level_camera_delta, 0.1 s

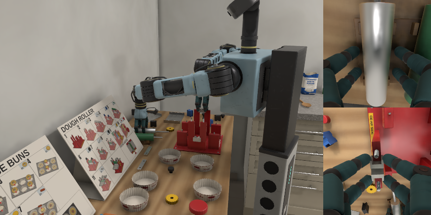R 200 455 1336, 1 100 1, -31 1 -95, 15, tips 19 -16 131, 19 15 131, -19 17 131, -19 -14 131. L -119 583 1350, 0 100 0, -12 0 -99, 48, tips 19 32 131, 19 -32 131, -19 -32 131, -19 32 131. Base. Camera 612, -1 32 95, 100 2 0

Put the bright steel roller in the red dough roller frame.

R501542499500501500485t500503499i500494498m500494498r500506498 L500500500500500500501t500500500i500499500m500499500r500501500 B500500500
